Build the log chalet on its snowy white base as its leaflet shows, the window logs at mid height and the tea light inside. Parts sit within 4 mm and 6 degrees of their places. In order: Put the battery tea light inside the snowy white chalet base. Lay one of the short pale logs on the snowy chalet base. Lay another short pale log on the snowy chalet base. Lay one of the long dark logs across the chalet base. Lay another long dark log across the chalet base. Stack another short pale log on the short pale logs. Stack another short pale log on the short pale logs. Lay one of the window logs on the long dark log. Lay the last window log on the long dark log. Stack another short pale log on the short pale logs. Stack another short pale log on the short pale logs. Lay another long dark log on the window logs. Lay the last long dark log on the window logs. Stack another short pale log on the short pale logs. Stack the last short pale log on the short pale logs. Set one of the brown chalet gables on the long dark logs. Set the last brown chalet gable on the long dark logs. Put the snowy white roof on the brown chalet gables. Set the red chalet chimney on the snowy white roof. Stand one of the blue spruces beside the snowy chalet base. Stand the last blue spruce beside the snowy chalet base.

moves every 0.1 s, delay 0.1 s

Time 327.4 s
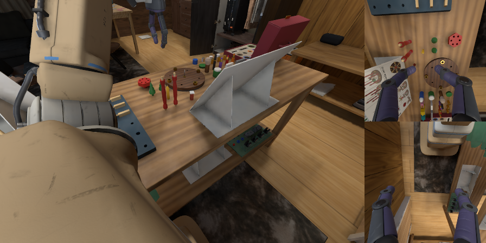C546 R591554242500600500442500582126t500426646i500574647e588485187 L476540402501600500444500583040t500528646i500472647e460487341 E555545

L505506497500514500500t500493498i500509498
L508511497500526500500t500496500i500504500
L510515497501536500500t500493499i500510498
L511518497501541500500t500501501i500499501e510509507
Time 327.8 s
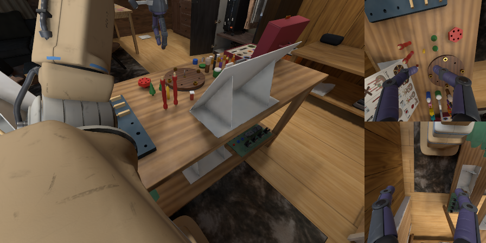C546 R591554242500600500442500582126t500426646i500574647e588485188 L478542401501600500462500592030t500524645i500477646e461489342 E555545

L512518497500544500500e512507505
L513518497500545500500e513505503
L513519496500546500500e515504500
L513519496500545500500e516503499
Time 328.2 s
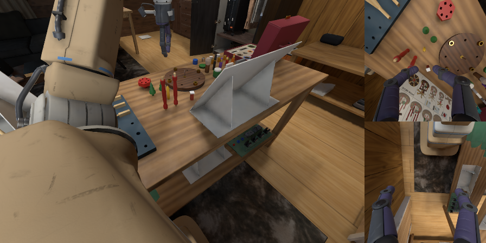C546 R591555242500600500442500582126t500426646i500574647e588485187 L483550401501600500522500598030t500524646i500477646e466492344 E555545

L513519497501546500500i500499500e515505501
L513518497501546500500e515505501
L513519497501545500500e515506501
L515521497500542500500e515509502
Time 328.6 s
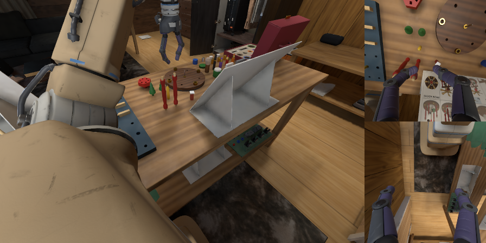C546 R591554242500600500442500582126t500426646i500574647e588485188 L488557401500600500576500565031t500524646i500476647e473493344 E555545

L518526497500536500500e518511502
L524536497500525500500
L530544497501515500500
L532547498501507499500
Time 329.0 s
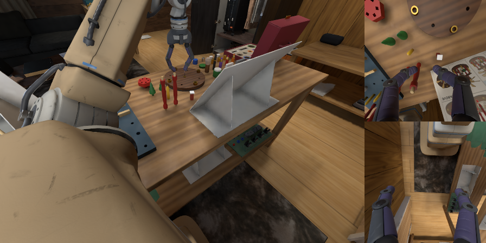C546 R591554242500600500442500582126t500426646i500574647e588485188 L495566401500600500597501523032t500524646i500476647e481498345 E555545

L530546498
L520534498
L512522497
L505510497
